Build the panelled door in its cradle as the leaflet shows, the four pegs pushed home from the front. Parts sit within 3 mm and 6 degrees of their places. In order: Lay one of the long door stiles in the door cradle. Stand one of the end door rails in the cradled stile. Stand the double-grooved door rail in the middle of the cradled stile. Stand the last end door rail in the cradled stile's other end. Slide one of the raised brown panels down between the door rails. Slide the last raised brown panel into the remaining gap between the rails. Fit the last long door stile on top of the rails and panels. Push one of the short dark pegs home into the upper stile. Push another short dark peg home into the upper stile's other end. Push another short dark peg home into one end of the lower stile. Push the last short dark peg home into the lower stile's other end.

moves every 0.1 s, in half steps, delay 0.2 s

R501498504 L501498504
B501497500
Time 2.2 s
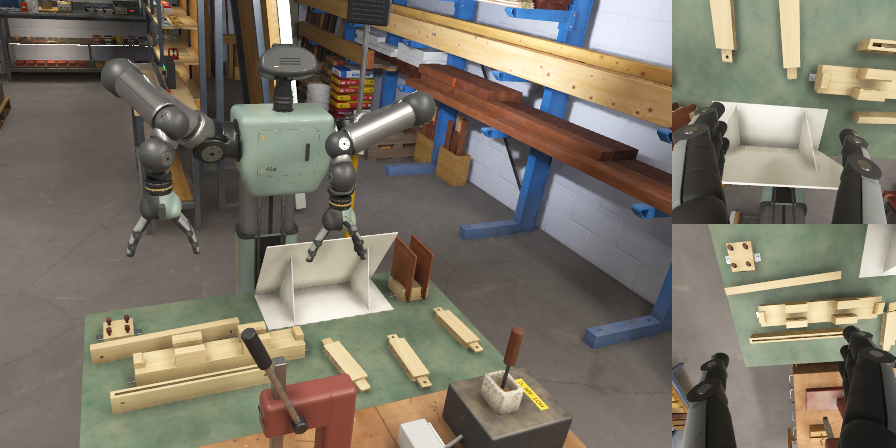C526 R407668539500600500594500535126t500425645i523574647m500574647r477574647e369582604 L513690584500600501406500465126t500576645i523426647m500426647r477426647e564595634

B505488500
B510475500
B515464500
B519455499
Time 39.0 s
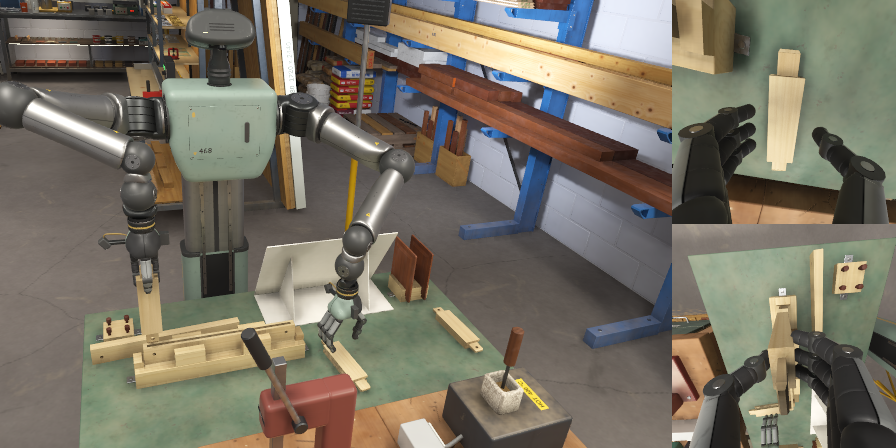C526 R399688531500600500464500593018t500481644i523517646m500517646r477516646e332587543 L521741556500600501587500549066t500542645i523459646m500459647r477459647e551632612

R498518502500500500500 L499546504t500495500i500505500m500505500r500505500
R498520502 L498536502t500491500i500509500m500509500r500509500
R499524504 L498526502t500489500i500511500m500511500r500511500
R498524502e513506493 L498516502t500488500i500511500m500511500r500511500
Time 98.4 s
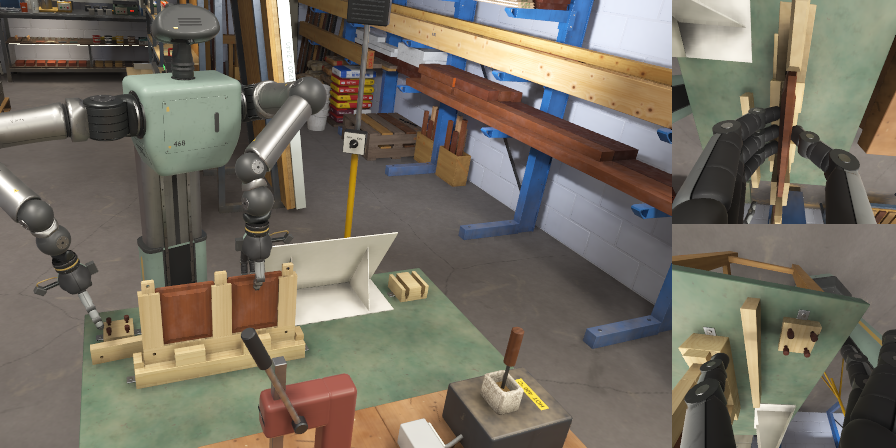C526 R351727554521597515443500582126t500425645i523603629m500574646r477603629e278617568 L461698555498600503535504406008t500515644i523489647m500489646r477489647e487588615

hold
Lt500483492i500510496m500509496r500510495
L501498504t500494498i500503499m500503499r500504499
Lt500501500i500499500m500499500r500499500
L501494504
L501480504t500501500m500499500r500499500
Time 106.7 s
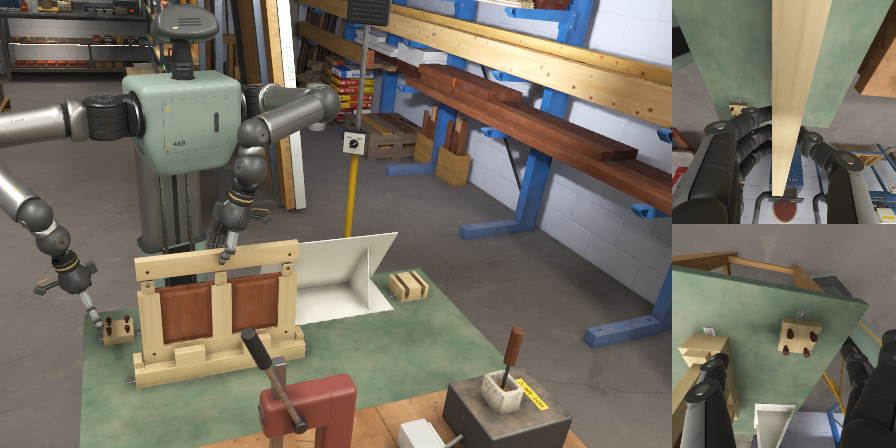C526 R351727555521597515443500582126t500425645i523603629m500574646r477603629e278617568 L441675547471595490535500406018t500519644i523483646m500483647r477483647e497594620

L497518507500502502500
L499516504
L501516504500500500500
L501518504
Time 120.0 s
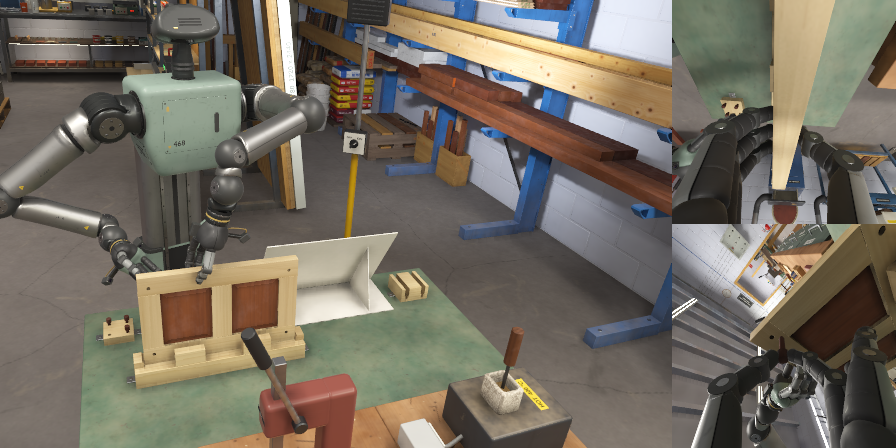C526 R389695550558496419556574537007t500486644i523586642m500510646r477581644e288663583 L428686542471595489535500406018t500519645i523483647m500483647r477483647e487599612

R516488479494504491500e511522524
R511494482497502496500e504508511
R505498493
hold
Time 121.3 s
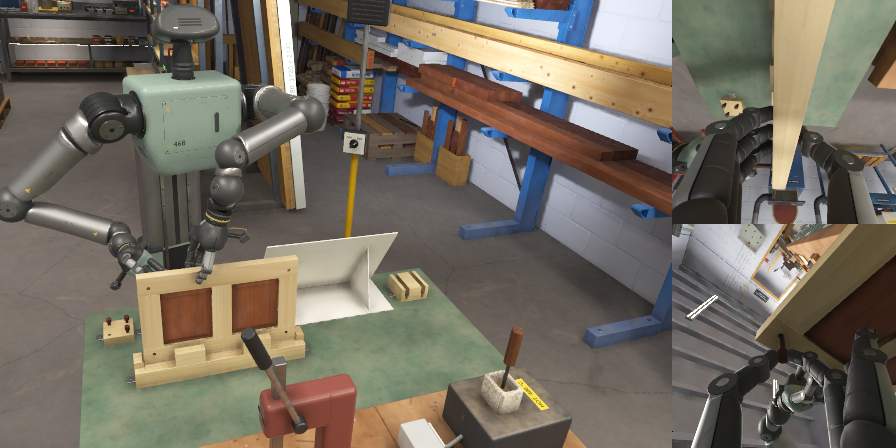C526 R393691545554487417564571530007t500486644i523586642m500510646r477581644e290671592 L428686542471595489535500406018t500519645i523483647m500483647r477483647e487599612

R505498493e501502504
R505498493e501502504
R501498504e502500498 L501498504
Re501498496
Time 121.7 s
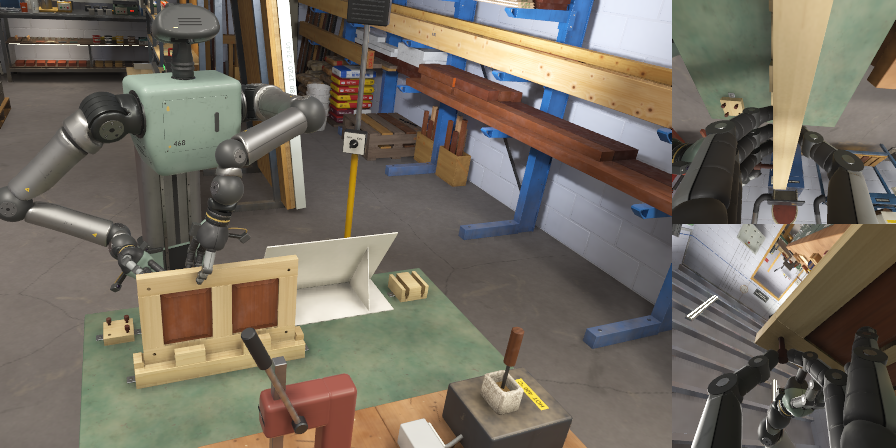C526 R394691542554487417564571530007t500486644i523586642m500510646r477581644e290671594 L428686542471595489535500406018t500519645i523483647m500484647r477484647e487599612

hold
R500498502 Lt500475488i500512495
hold
hold
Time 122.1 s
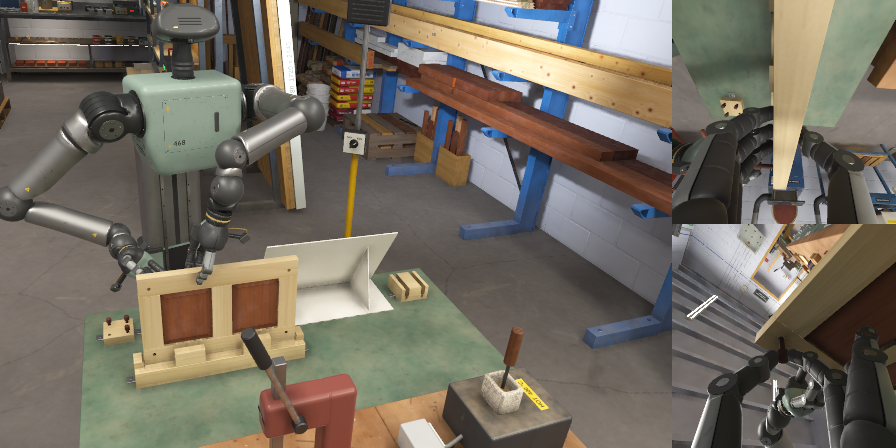C526 R394691542554487417564571530007t500486644i523586642m500510646r477581644e290671594 L428686542471595489535500406018t500520645i523483647m500484647r477484647e487599612

hold
R502498500
R502496498e499502506
hold
R502498500
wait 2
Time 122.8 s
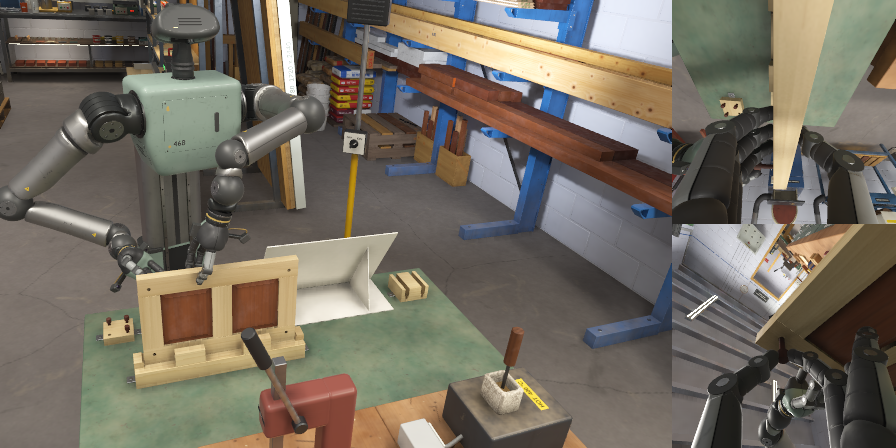C526 R394691542554487417564571530007t500486644i523586642m500510646r477581644e289671595 L428686541471595489535500406018t500520645i523483646m500484647r477484647e487599612

R501498504t500516493i500502499m500474486r500499500
R500498508t500506498i500501500m500490496e497502515
Rt500499500m500500501r500501500e496502521
Ri500499500m500501500r500501500
hold
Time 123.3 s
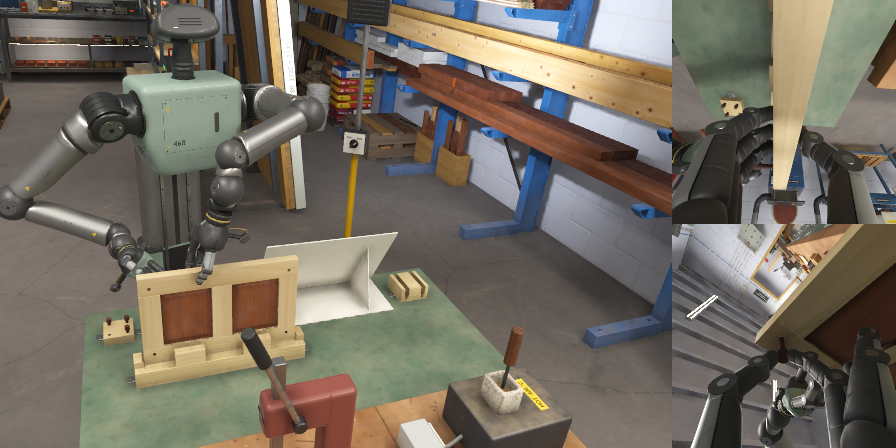C526 R394691542554487417564571530008t500485644i523587641m500511646r477579644e289671596 L428686542471595489535500406018t500519645i523483646m500484647r477484647e487599612

R499496504t500499500m500500499
R495496515t500498500i500504497m500501499r500501499
R492496524m500501499
R491498528e492498524
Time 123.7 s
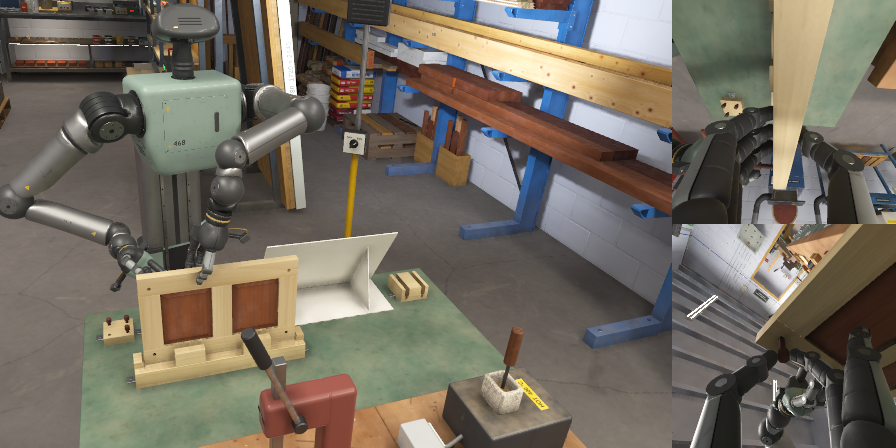C526 R394691543554487417564571530012t500484644i523582644m500513647r477581644e288671598 L428686542471595489535500406018t500519645i523483646m500484647r477484647e487599612

R491498526t500500499i500507496m500502500r500506497e491498528
R495498515t500500501i500512492m500503500r500512493
R499498506t500500501i500516489r500513491
Ri500511492m500502501r500512492
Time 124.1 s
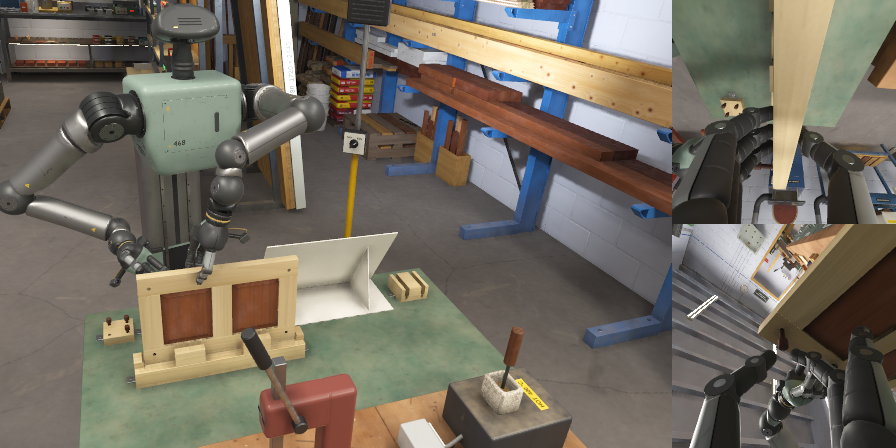C526 R392691548554487417564571530015t500482644i523584643m500515646r477585642e287670603 L428686542471595489535500406018t500519645i523483646m500484647r477484647e487599612

Rt500499500r500510492
Ri500505496r500507494
Rt500501500i500507494m500499500r500504497
Rt500504500m500495500
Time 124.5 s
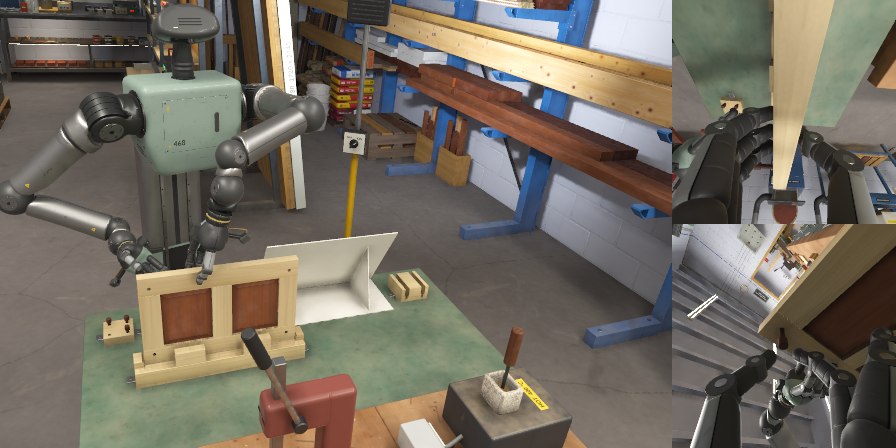C526 R392691548554487417564571530018t500482645i523596634m500517647r477599632e286670603 L428686542471595489535500406018t500519645i523483646m500484647r477484647e487599612

R502498500m500494500
R502500500t500504500m500494500 Li500512496r500514494
Rt500504500m500494499
R501498504t500504500m500494499
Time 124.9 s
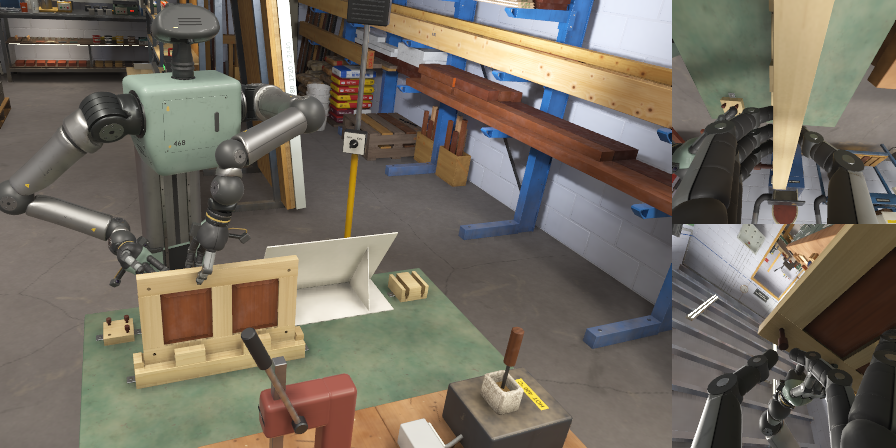C526 R392691547554487417564571530011t500485645i523602629m500513647r477602630e287670603 L428686542471595489535500406018t500519645i523483646m500484647r477484647e487599612

Rt500504500m500495500
Rt500504500m500496500
Rt500504500m500497500
R502498498t500504500
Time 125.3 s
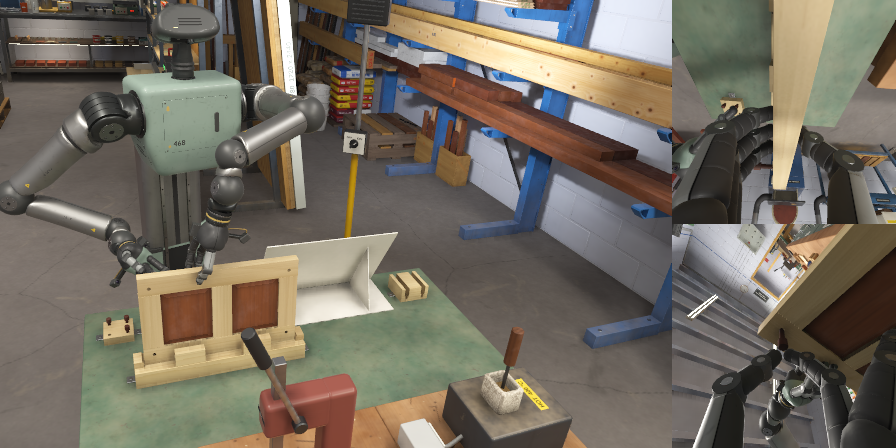C526 R392691547554487417564571530000t500489645i523603629m500506647r477603629e287670603 L428686542471595489535500406018t500519645i523483647m500484647r477484647e487599612

R504498491t500501500m500497499
R508498486t500506497i500497502m500489495r500496504
R507496484t500503498i500495505m500493497r500494505
R509494482i500495504m500495498r500494505
R510492478t500503499i500494505r500495504
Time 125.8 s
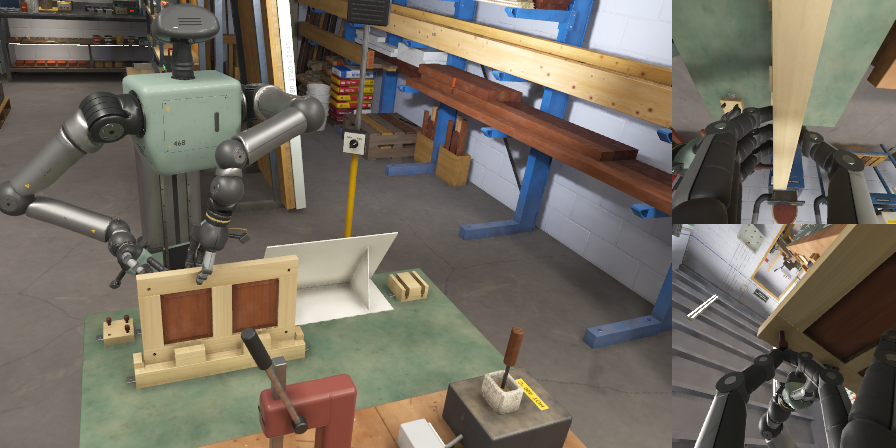C526 R393691546554487417564571530000t500491645i523602630m500505646r477602630e287671602 L428686541471595489535500406018t500520645i523483647m500484647r477484647e487599612

R511492473t500503499i500494504m500496499r500495503
R511492471m500497499r500496503
R511494471i500497502r500496502
R513494471t500502498i500498501r500498502
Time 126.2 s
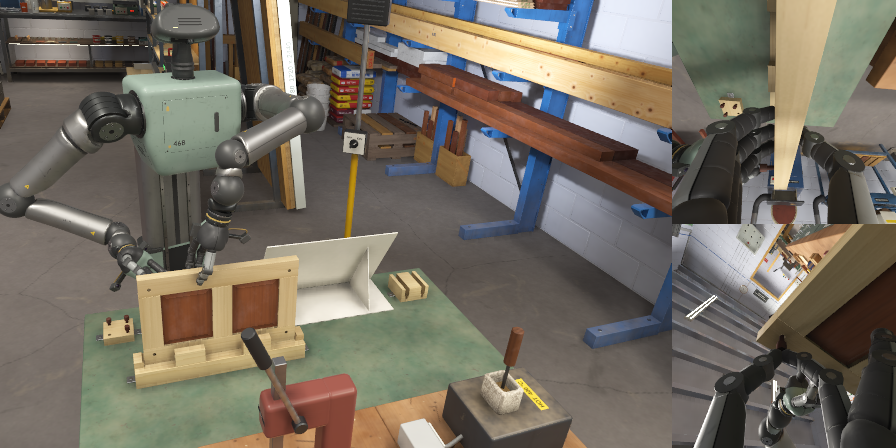C526 R394691542554487417564571530000t500490645i523595636m500504645r477595635e288671600 L428686541471595489536500407018t500520645i523484647m500485647r477485646e486599612

R513494471t500502499r500498501
R511492471t500508496m500489496r500499500 Li500510497m500510496r500511496
R509492474t500517492i500499501m500478489r500498501 Li500511496m500511496r500511496
R507492474t500524487i500496503m500470481r500495503
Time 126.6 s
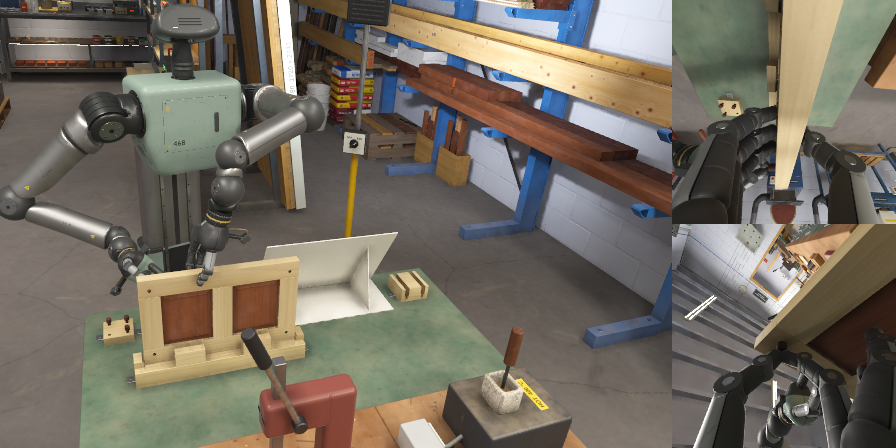C526 R396691537554487417564571531000t500489644i523591638m500503644r477592638e289672598 L429686540471595488536499407018t500523645i523486646m500487646r477487646e486599612

Rt500523488i500494504r500494503
Ri500493504m500470482r500493504
Rt500497502i500499500m500505504r500501500
Rt500500502i500517488m500503504r500518488e508500478
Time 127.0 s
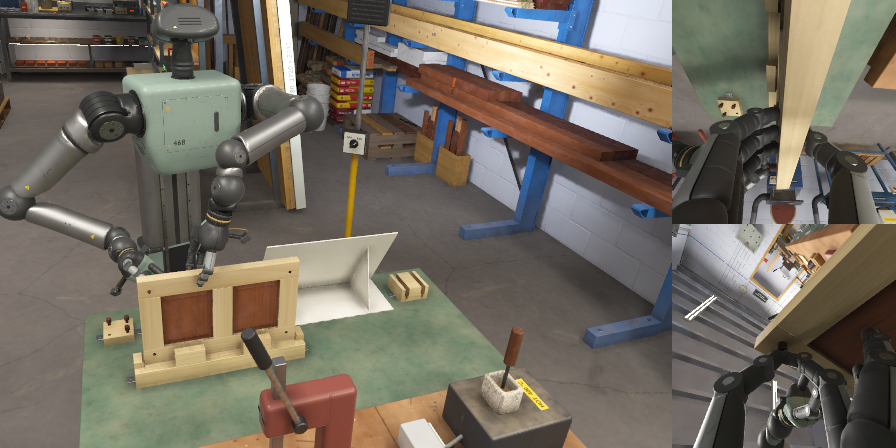C526 R396691537554487417564571531000t500491643i523588640m500502643r477587640e290672597 L429686540471595488536499407018t500525646i523488646m500489646r477489645e486600612

Rt500502502m500502504e510498466
Rt500503501e512496459
R505494483t500495500m500511504
R500496498t500490500m500517504
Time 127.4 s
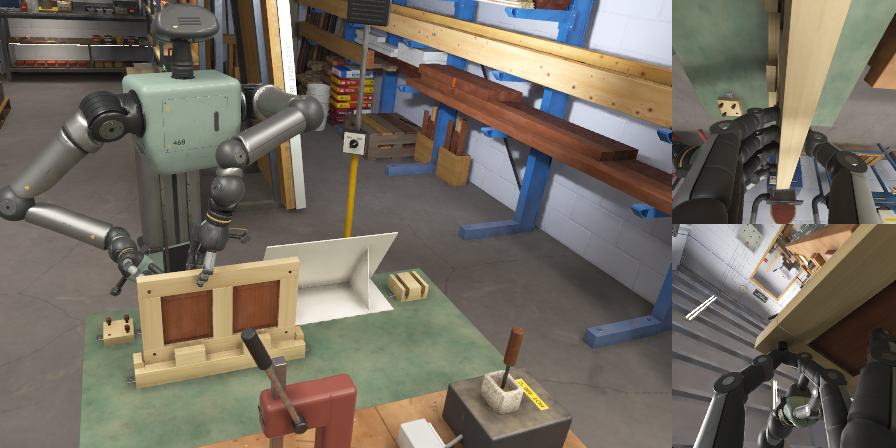C526 R396691537554487417564571530000t500490645i523598633m500503643r477598633e290672595 L429686540471595488536499407018t500525646i523488646m500489646r477489645e486600611

R491498518504500499500t500488500m500523504
R483504536511498496500t500489500m500527505e484484499
R478508543519494494500t500493500m500516502 Lt500472488i500511495m500512495r500511495
R479512530527492493500m500502500
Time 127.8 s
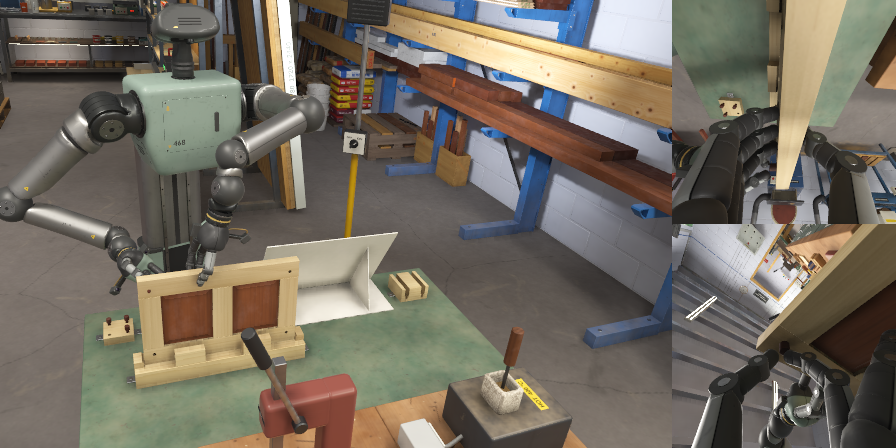C526 R395691538554488417564570531012t500483645i523602630m500513645r477602630e290670593 L428686541471595489535500406018t500523645i523487646m500487646r477488646e486599612

R483516518533490492500m500495499 Lt500474489i500513495r500513495
R487518509535490493500
R489518508535490493500
R489518508535490493500m500498500
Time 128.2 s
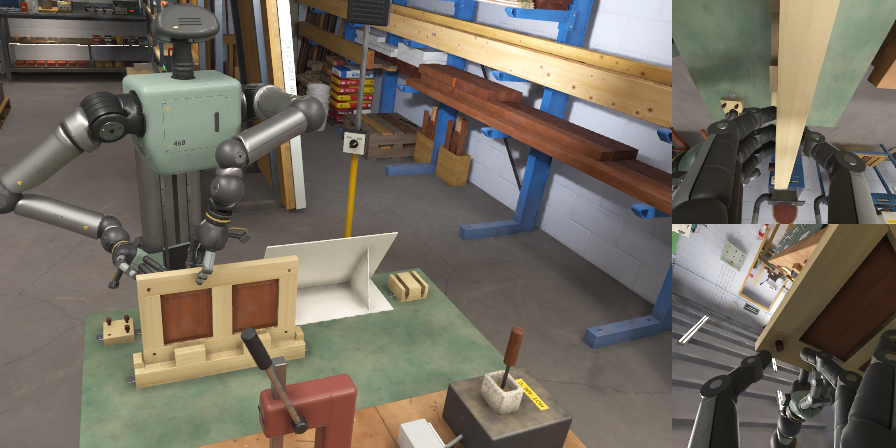C526 R391694544558501419566559548031t500477645i523602630m500526647r477602630e284663591 L428686542471595489535500406018t500522645i523485646m500486646r477486646e487599612

R488518511536492495500
R488518511536492495500
R488516511538492495500
R490516510538494497500
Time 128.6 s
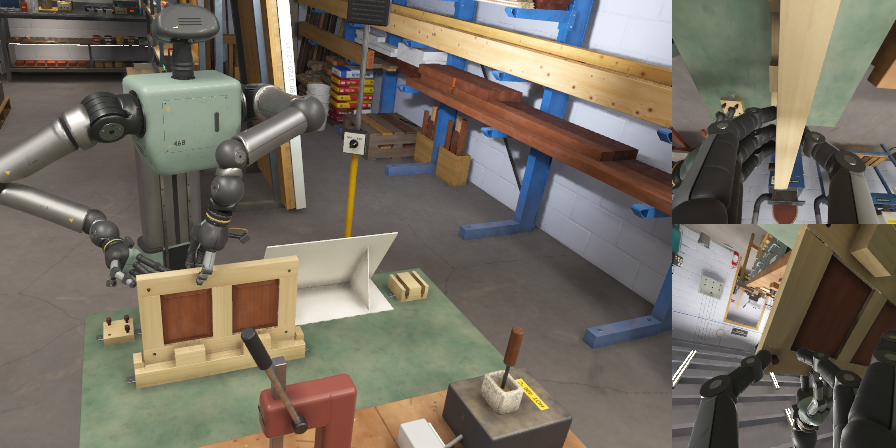C526 R388699545564519425564540565028t500476645i523602630m500522647r477602630e280651583 L428686542471595489535500406018t500522645i523486646m500486646r477486646e487599612

R490516510536494499500
R490518510537494501500
R490518510539494501500
R490518510536494499500
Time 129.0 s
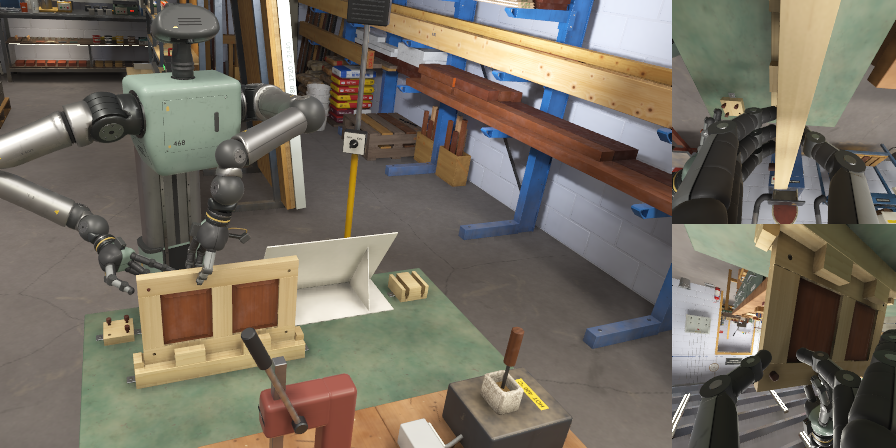C526 R386703547568537437562518577028t500476645i523602630m500522647r477602630e279636572 L428686542471595489535500406018t500522645i523486646m500486646r477486646e487599612

R488518511536494499500
R488516511539496501500
R489516508539496503500 Lt500475489m500514494r500514494
R490518510537496503500
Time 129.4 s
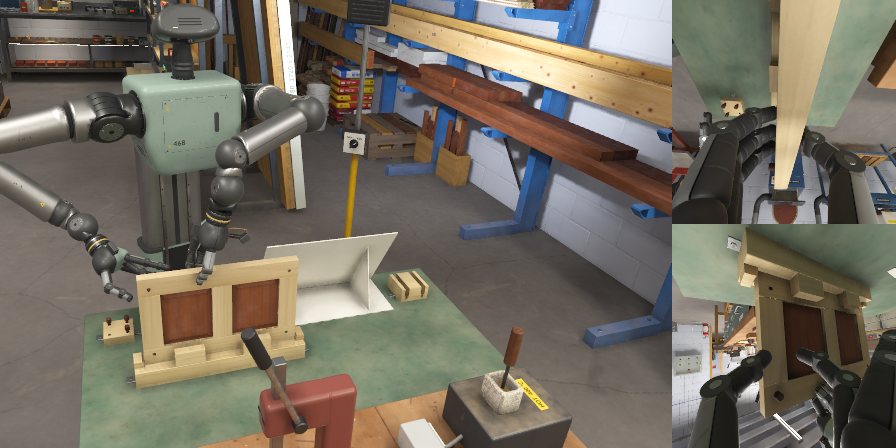C526 R383708549571552453558495581028t500476645i523602630m500522647r477602630e282619562 L428686542471595489535500406018t500522645i523486646m500486646r477486646e487599612

R490518510537498503500
R490516510538498505500
R490516510538498505500
R492516510538500507500
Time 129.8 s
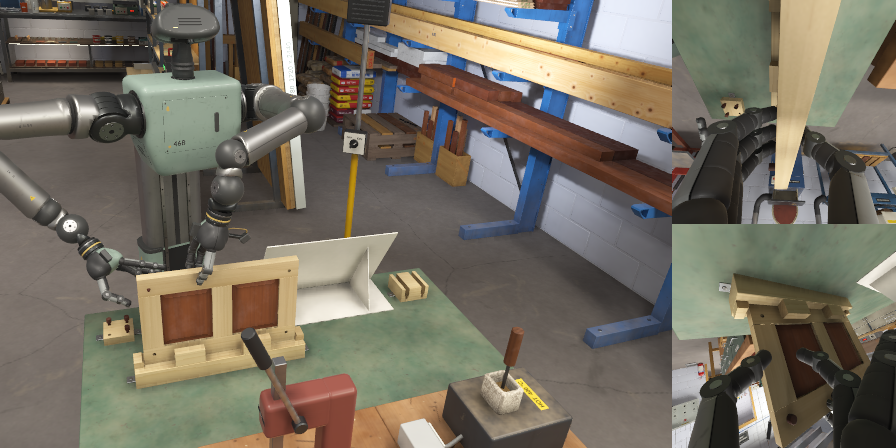C526 R381712551571564471557473578028t500476645i523602630m500522647r477602630e287605556 L428686542471595489535500406018t500522645i523486646m500486646r477486646e487599612

R492518510536500509500
R490518510536500509500
R490516510537500511500
R492516510535502512500
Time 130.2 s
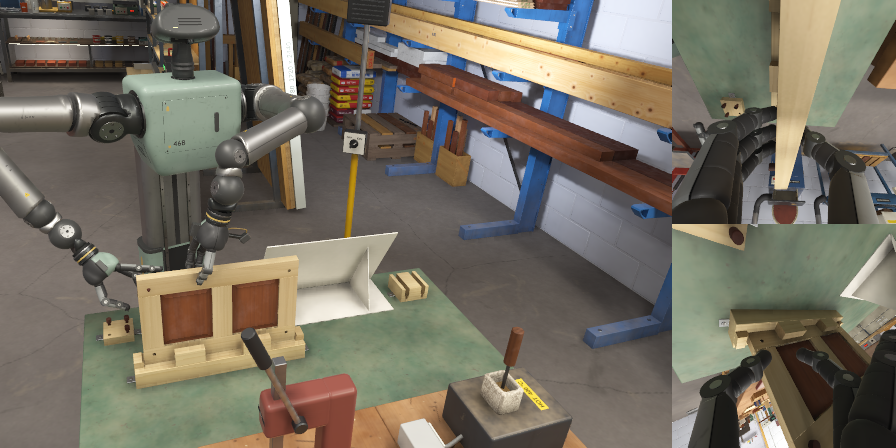C526 R379717553568573491558455568028t500476645i523602630m500522647r477602630e290599554 L428686542471595489535500406018t500522645i523486646m500486646r477486646e487599612

R494516509535502514500
R492516510535502514500
R492516510534502516500
R494516511532502516500
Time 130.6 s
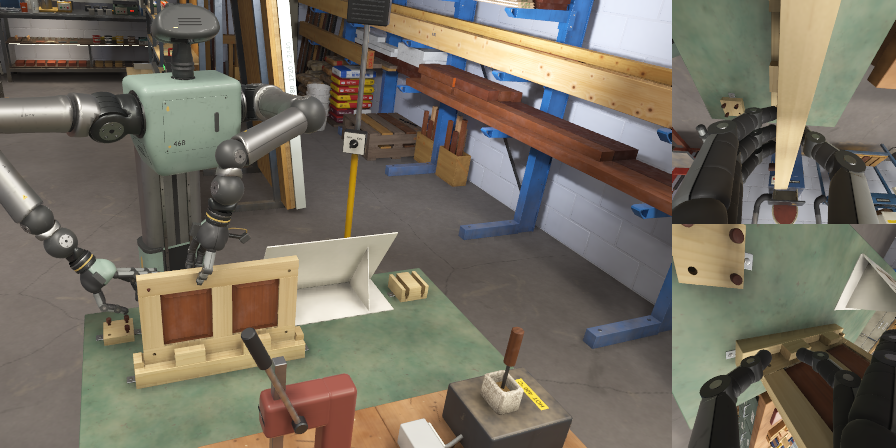C526 R377721555561578511563443553028t500476645i523602630m500522647r477602630e291600554 L428686542471595489535500406018t500522645i523486646m500486646r477486646e487599612

R493514507529502515500
R489514506529504515500e463634552
R486512511530504517500e484636544
R492512514530502517500
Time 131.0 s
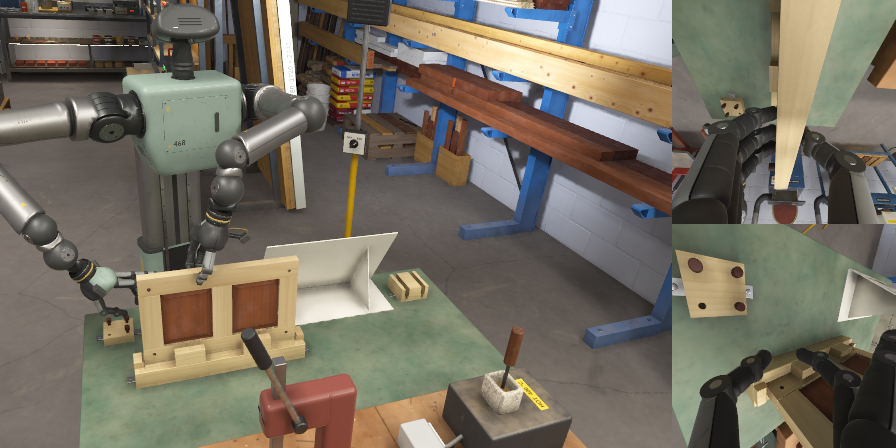C526 R376725557553579529570439537028t500476645i523602630m500522647r477602630e286615558 L428686542471595489535500406018t500522645i523486646m500486646r477486646e487599612

R494514513530502521500
R496516511532502520500
R494516513533504522500e549558478
R492516514531504523500e549534468
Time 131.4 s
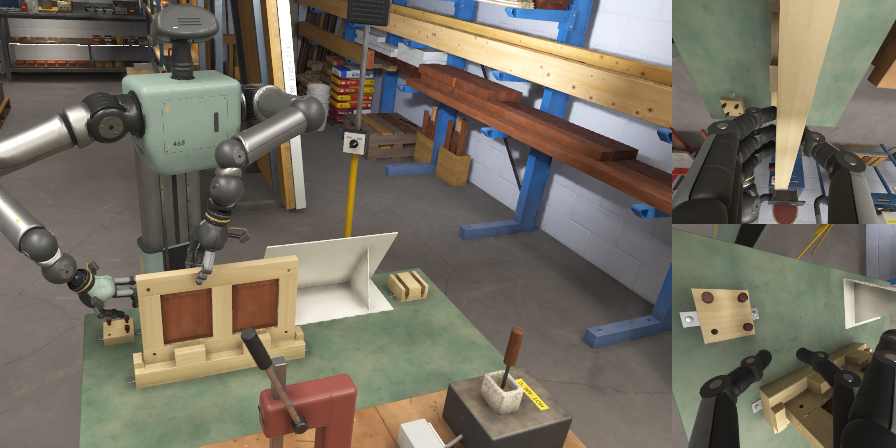C526 R373728559545577546579442521028t500476645i523602630m500522647r477602629e286639564 L428686542471595489535500406018t500522645i523486646m500486646r477486646e487599612

R492514512529504523500e550526466 Lt500475490i500514494
R494514511527506525500e552524465
R496514511527506525500e554514463
R496514511527506525500e555502459
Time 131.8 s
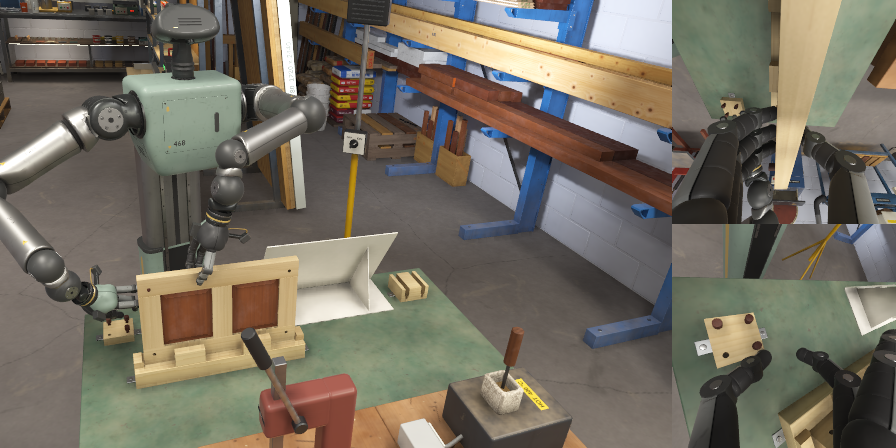C526 R372732561535570562588452505028t500476645i523602630m500522647r477602629e296648558 L428686542471595489535500406018t500522645i523486646m500486646r477486646e487599612

R496514511526506528500e559494456
R496514511524506530500e563492455
R494512511524506530500e565492459
R494510511521506526500e564494463
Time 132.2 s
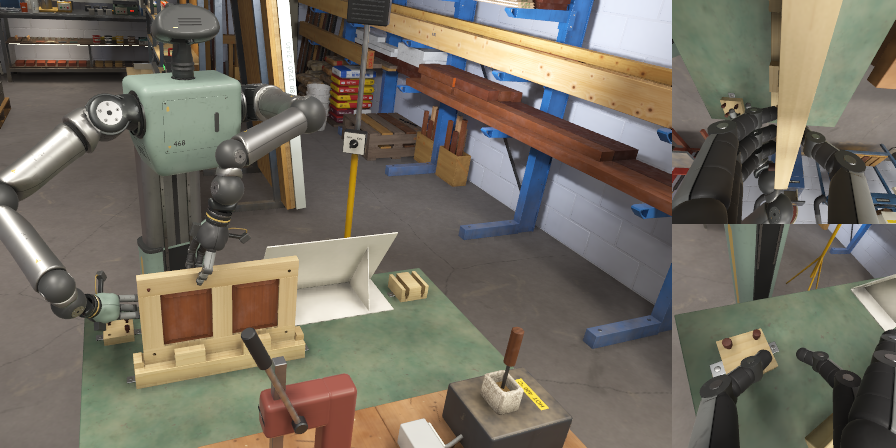C526 R371735563525562575595470492028t500476645i523602630m500522647r477602629e307649550 L428686542471595489535500406018t500522645i523486646m500486646r477487646e487599612

R496510511519504525500e564496471
R498508509514504522500e555500477
R498504509509502517500e540502486
R497502507e523502493
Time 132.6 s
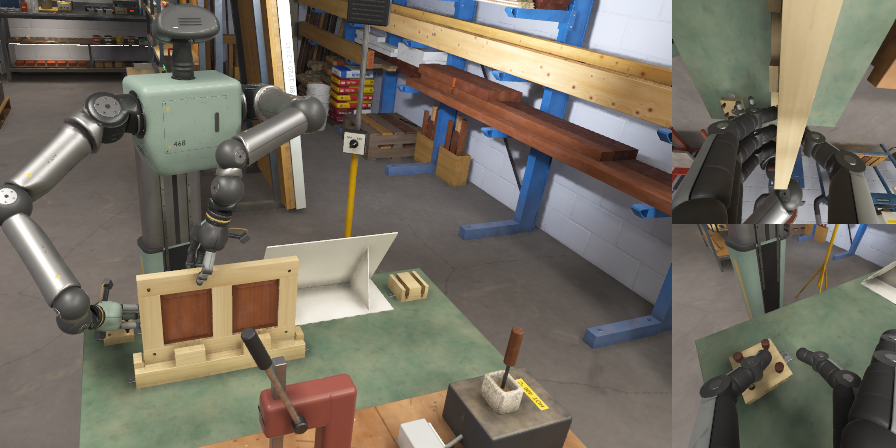C526 R370738565517553583599492485028t500476645i523602630m500522647r477602629e320647542 L428686542471595489535500406018t500522645i523486646m500486646r477487646e487599612

R499500506502500502500e514502497
hold
hold
R500510502498500500500
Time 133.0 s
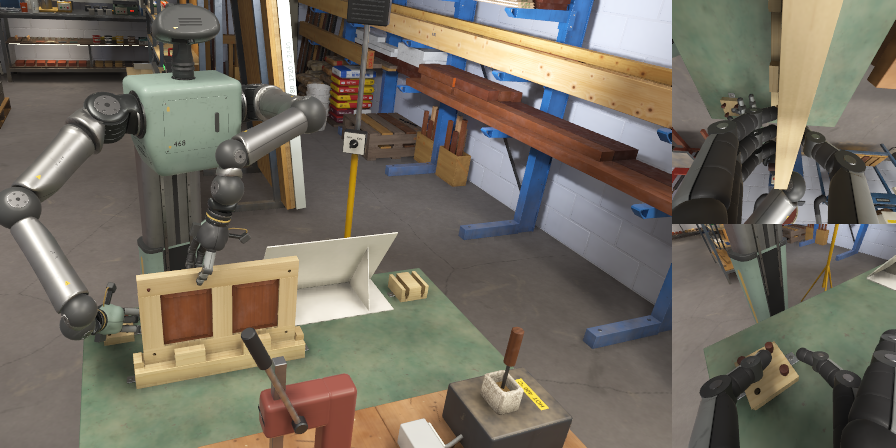C526 R369739565514550586599501484028t500476645i523602630m500522647r477602629e325647540 L428686542471595489535500406018t500522645i523486646m500486646r477487646e487599612

R498526502e526504495
R499534504498500502500e535504491
R500534502t500502500m500498500e536508495
R501528504t500505500m500495500e530510496
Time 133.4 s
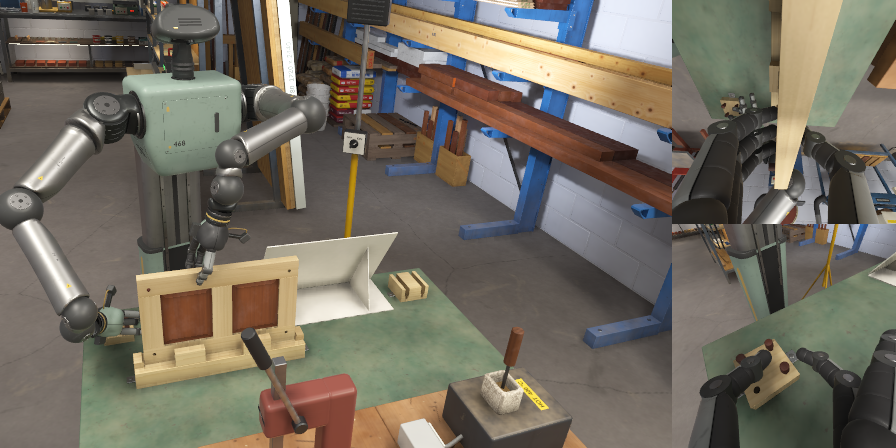C526 R369742565514550586599501484028t500476645i523602630m500522647r477602629e327648540 L428686542471595489535500406018t500522645i523486646m500486646r477487646e487599612

R501520504t500505500m500495500e522506500
Rt500505500m500495500
Rt500505500m500495500
Rt500505500m500495500 Lt500476490m500515493r500515493
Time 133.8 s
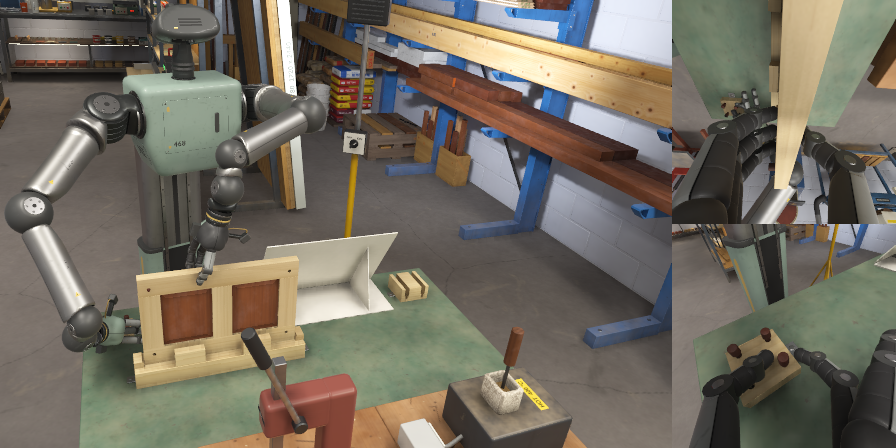C526 R369748565513550585599502484021t500480645i523602630m500518647r477602629e332649539 L428686542471595489535500406018t500522645i523486646m500486646r477487646e487599612

R499498504t500505500m500495500
Rt500505500m500495500
Rt500504498m500492497
Rt500513494i500497502m500479489r500497502
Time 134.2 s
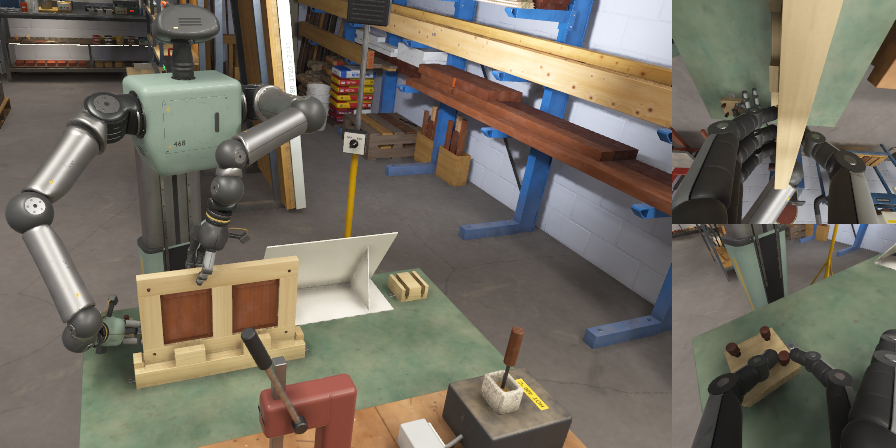C526 R369748565513551585599501484012t500484645i523602630m500514647r477602629e332649539 L428686542471595489535500406018t500522645i523486646m500487646r477487645e487599612

Rt500521489i500494505m500468481r500494505
Rt500523488i500494505m500467480r500494505
Rt500523488i500494505r500494505
R501494504i500494505m500467480r500494505
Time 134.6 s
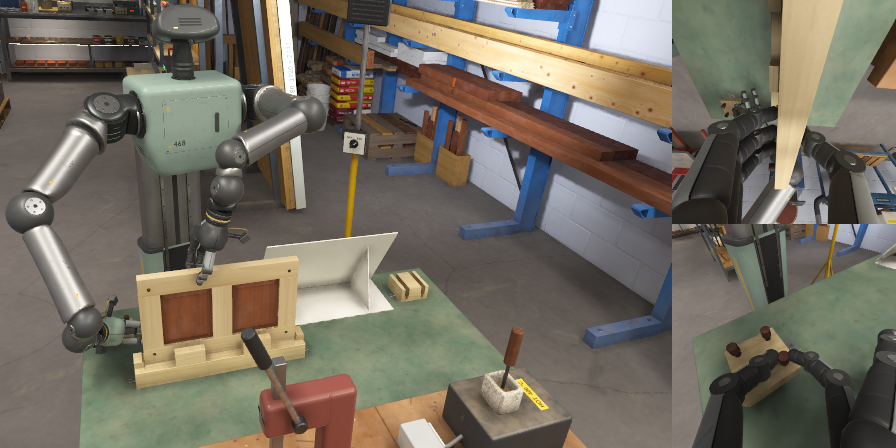C526 R369748565513550585599501484008t500486645i523599632m500511646r477599632e332649539 L428686542471595489535500406018t500522645i523486646m500487646r477487645e487599612

R501480504i500493505r500493505
R500462502500500498500r500494504
R506444501497502494500e462460495
R513438502493504493500i500496502r500496502
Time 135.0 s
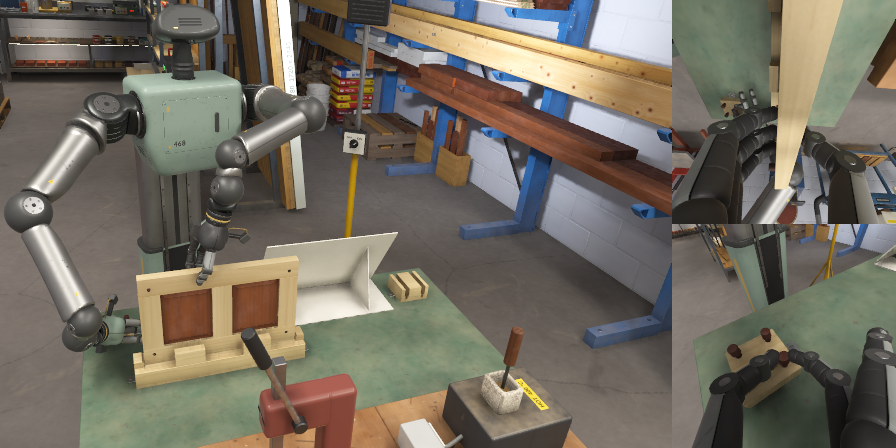C526 R369748565513550585599502484007t500486644i523593637m500511646r477593637e331648539 L428686542471595489535500406018t500522645i523486646m500487646r477487645e487599612

R524454499487508486500i500496502r500496502
R538474499483512477500i500496502r500496502
R551478502481516473500i500495502r500495502
R562472506479516474500
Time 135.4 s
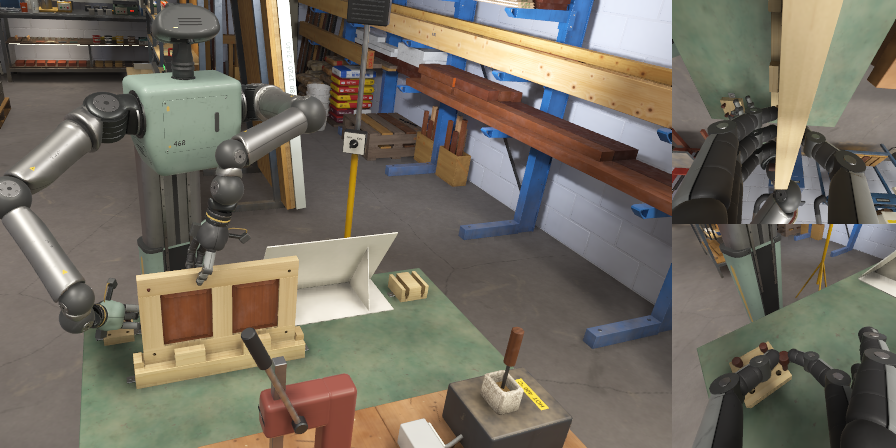C526 R372736564520554582598494481007t500486644i523586641m500511646r477586641e319639539 L428686542471595489535500406018t500522645i523486646m500487646r477487645e487599612

R570468513479516474500i500495502r500495502
R572466517481516473500i500496502r500496502
R574466516481516473500
R572466517481516473500
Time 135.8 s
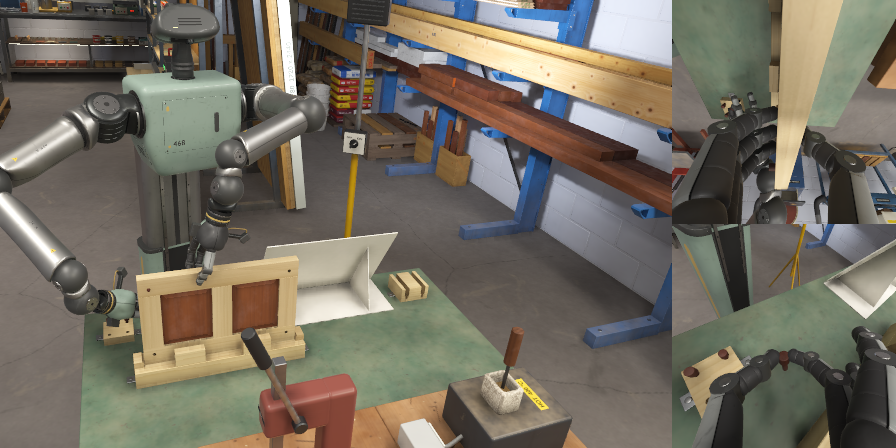C526 R385731565539560570592472473007t500486644i523581643m500511646r477581644e307636544 L428686542471595489535500406018t500522645i523486646m500487646r477487645e487599612

R572466517479516474500
R573468519479516474500
R573468519481516473500
R573468519481516473500
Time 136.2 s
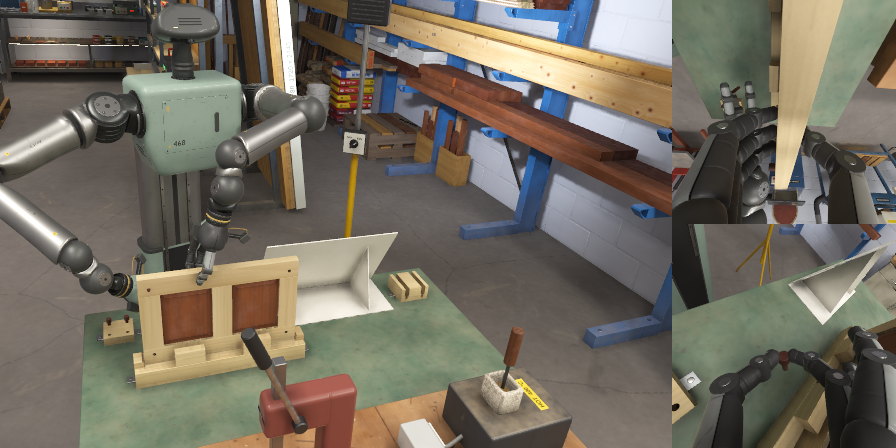C526 R402723568558560555581450469007t500486644i523578645m500511646r477578645e300634548 L428686542471595489535500406018t500522645i523486646m500487646r477487645e487599612

R573468519481518473500
R573470520481518473500e512520498
R573470520479516474500
R575468520479516474500
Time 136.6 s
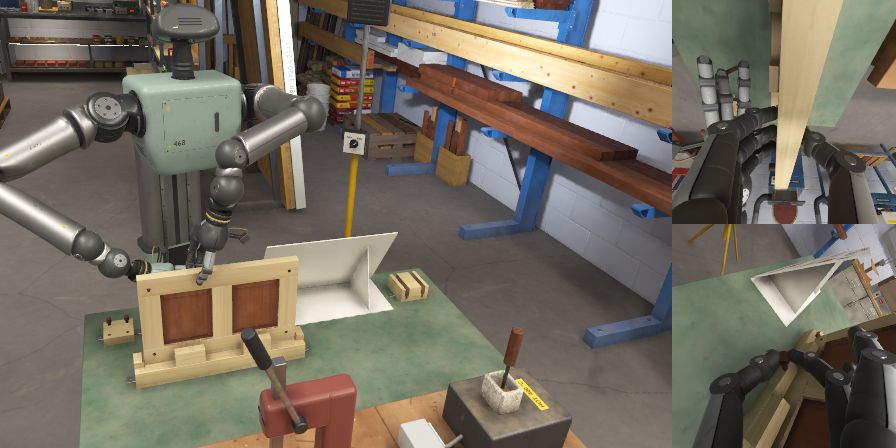C526 R418716571575554538565431468007t500486644i523578645m500511646r477578645e299636550 L428686542471595489535500406018t500522645i523486646m500487646r477487645e487599612

R574470522481516473500
R572470523481516473500
R572470523479516474500
R576470522479516474500
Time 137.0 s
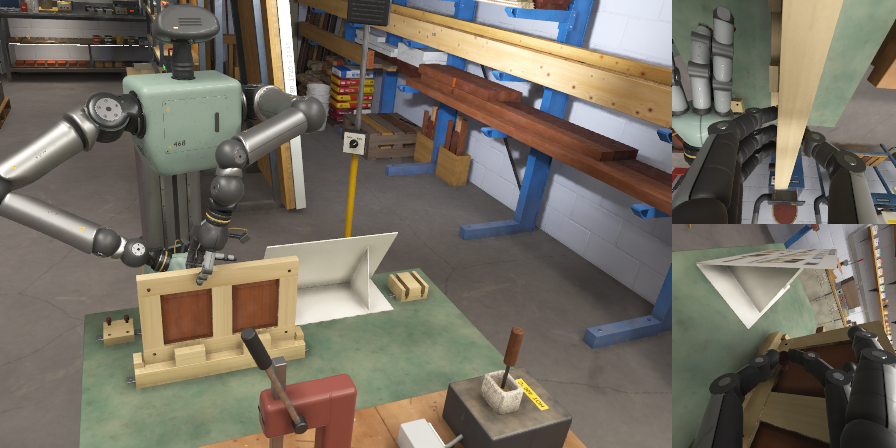C526 R435709574588542521546415473007t500486644i523578645m500511646r477578645e304644549 L428686542471595489535500406018t500522645i523486646m500487646r477487645e487599612

R574472522481516475500
R573470520481518475500
R575464518481518473500e566574524
R576458514481518473500e572570527
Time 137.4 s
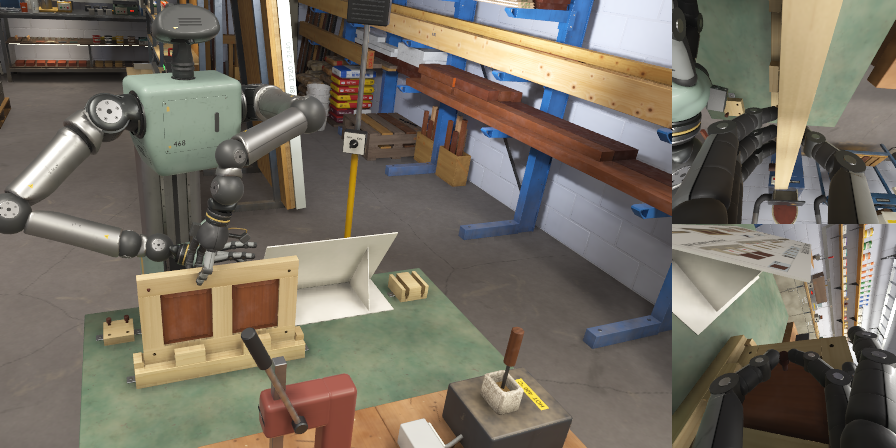C526 R452703578597526505526405483007t500486644i523578645m500511646r477578645e314658552 L428686542471595489535500406018t500522645i523486646m500487646r477487645e487599612

R571456507482518479500e571560529
R563458500486518482500e565548528
R545472489491512487500
R525486481
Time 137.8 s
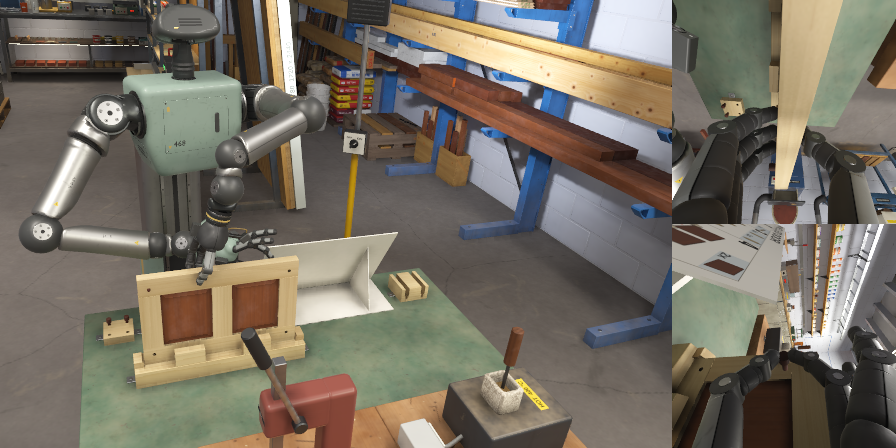C526 R468694579599507489507400494007t500486644i523578645m500511646r477578645e328673557 L428686542471595489535500406018t500522645i523486646m500487646r477487645e487599612

R510494486498502498500
hold
Lt500476491
hold
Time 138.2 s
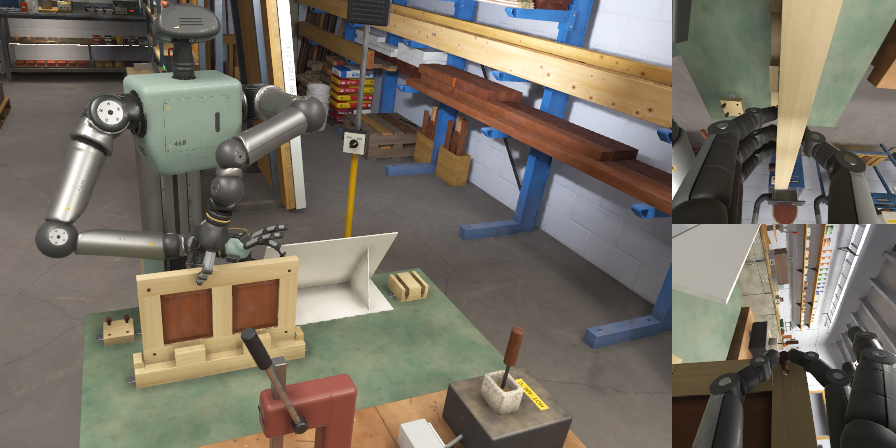C526 R474690576599501483501400498007t500486644i523578645m500511646r477578645e334676559 L428686542471595489535500406018t500522645i523486646m500487646r477487645e487599612

hold
R500500500
R501500496498498498500t500523488m500468481
R503500493496498499500
